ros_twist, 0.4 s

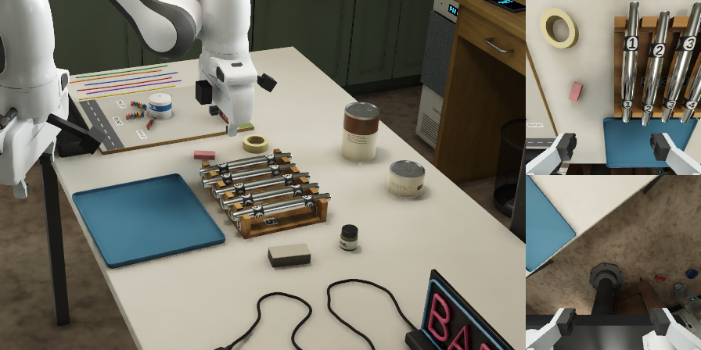R 576 -95 258, 0 0 -100, 0 -100 0, 80. L 759 381 134, -1 -1 -100, 56 -83 0, 80. Camera 1061 -1130 924, -12 85 -51, 98 17 5

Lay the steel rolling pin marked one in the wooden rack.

finished: true
